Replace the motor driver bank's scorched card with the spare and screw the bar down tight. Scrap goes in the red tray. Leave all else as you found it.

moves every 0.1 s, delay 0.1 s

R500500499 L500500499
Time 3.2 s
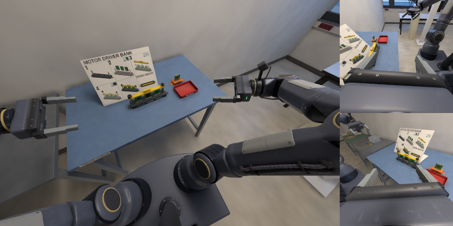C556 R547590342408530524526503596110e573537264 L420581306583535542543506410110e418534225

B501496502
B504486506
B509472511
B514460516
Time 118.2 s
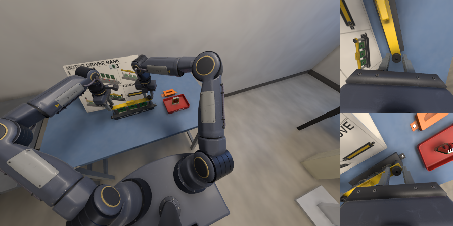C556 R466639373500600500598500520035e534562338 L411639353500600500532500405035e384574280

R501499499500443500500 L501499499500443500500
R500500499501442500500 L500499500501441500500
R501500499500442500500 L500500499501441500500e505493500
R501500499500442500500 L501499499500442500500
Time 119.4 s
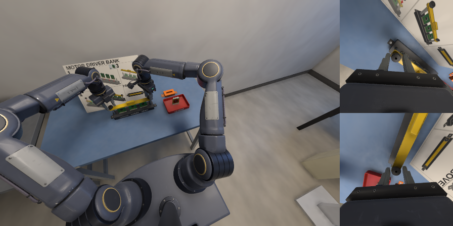C556 R466639373500600500415500553035e540575346 L411639353500600500542500591035e394560279

R501500499500443500500 L500500499500443500500
R501500499500442500500 L501499499500442500500
R501499499500442500500 L501499499500441500500
R500499499500443500500 L501499499500443500500
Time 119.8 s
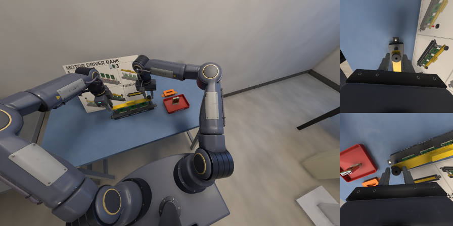C556 R466639373500600500404500474035e540579348 L411639353500600500461500592035e399557279

R500500499500443500500 L500499499500443500500
R500499500500451500500 L500499499500451500500
R501499499500471500500 L500499499500471500500
R501499499500490500500
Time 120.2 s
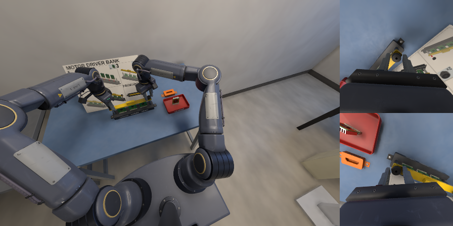C556 R466639373500600500439500421035e541582349 L411639353500600500414500551035e402554279

L500500499500499500500
hold
hold
R500499499500500500465 L501499499500500500465
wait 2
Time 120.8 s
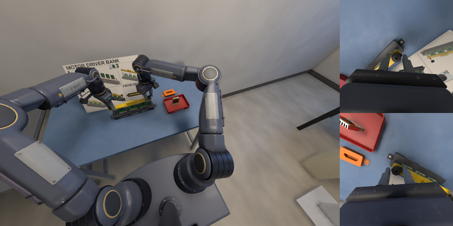C556 R466639373500600500440500420035e541582349 L411639353500600500413500549035e402554279

hold
hold
hold
R500500499501509500500 L501499499500509500500
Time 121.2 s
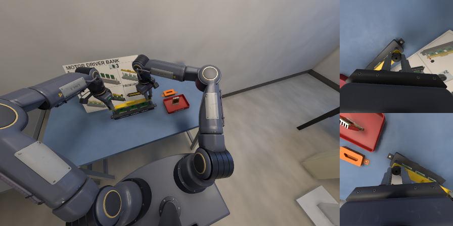C556 R466639373500600500440500420024e541582349 L411639353500600500413500549025e403554279

R500500499501529500500 L501499499500529500500
R500500499501547500500 L501499499500547500500e487510500
R500500499500554500500 L501499499500555500500
R500500499500556500500 L501499499500556500500
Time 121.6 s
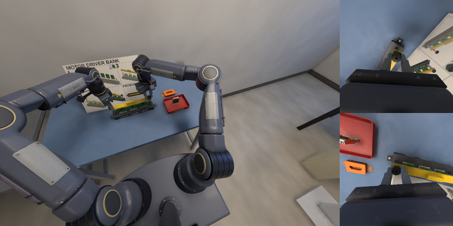C556 R466639373500600500411500455024e540579348 L411639353500600500444500583025e398557279

R500500499500558500500e498494497 L501499499500557500500
R500500498500558500500 L501499499500557500500
R500500498500557499500 L501499499500557500500
R500500498500556499500 L501499500500556500500
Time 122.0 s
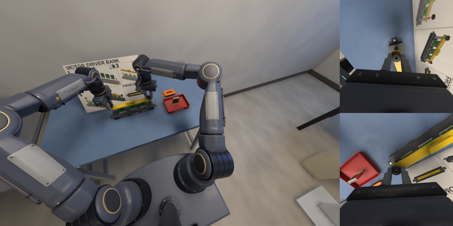C556 R466639373500600500406500534024e540576346 L411639353500600500521500598025e394560278

R500500499500556500500 L501499500500556500500
R499500499500557500500 L501499500500557500500
R499500499500557500500 L501499500500557500500
R499500499500557500500 L501499500500557500500
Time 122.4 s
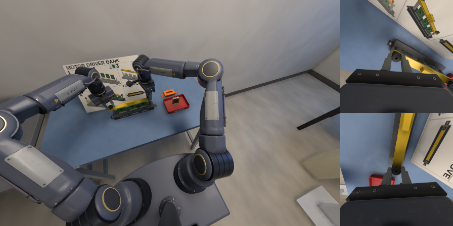C556 R466639373500600500469500595024e539571344 L411639353500600500590500544025e390564279

R499500499500557500500 L501499500500556500500
R499500499500557500500 L501499500500557500500
R499500499500557500500 L501499500500557500500
R499500499500557500500 L502499500500557500500
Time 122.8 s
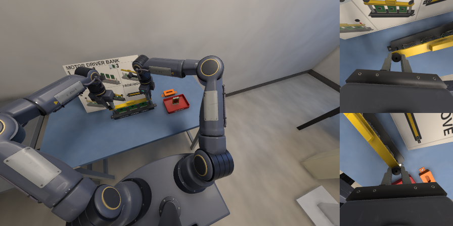C556 R466639373500600500547500588024e537567341 L410639353500600500594500466025e387568279

R499500500500558500500 L502500500500557500500
R499500500500558500500 L502500500500557500500
R499500500500556500500 L502500500500557500500
R499500500501557500500 L502500500500557500500e492515503
